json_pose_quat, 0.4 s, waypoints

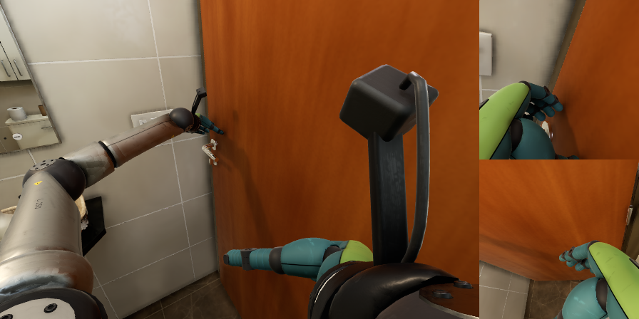R 270 140 1256, 8 79 -60, 84 -38 -38, 96, tips 15 -12 123, 21 106 124, 4 106 125, -13 107 122, -28 104 102. L 646 677 1155, 79 -17 -58, -23 -97 -3, 64, tips 15 -7 125, 21 -87 125, 4 -87 125, -12 -87 122, -27 -89 109. Camera 117 61 1477, 64 59 -50, 68 -74 0
{"right": {"position": [0.270, 0.140, 1.256], "rotation": [0.370, -0.794, -0.414, -0.246], "gripper": 0.096, "thumb": [0.015, -0.012, 0.123], "index": [0.021, 0.106, 0.124], "middle": [0.004, 0.106, 0.125], "ring": [-0.013, 0.107, 0.122], "little": [-0.028, 0.104, 0.102]}, "left": {"position": [0.646, 0.677, 1.155], "rotation": [0.038, 0.883, -0.111, 0.454], "gripper": 0.064, "thumb": [0.015, -0.007, 0.125], "index": [0.021, -0.087, 0.125], "middle": [0.004, -0.087, 0.125], "ring": [-0.012, -0.087, 0.122], "little": [-0.027, -0.089, 0.109]}}

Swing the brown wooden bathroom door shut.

{"left": {"position": [0.665, 0.672, 1.156], "rotation": [0.038, 0.883, -0.110, 0.454], "gripper": 0.065, "index": [0.021, -0.086, 0.125]}}
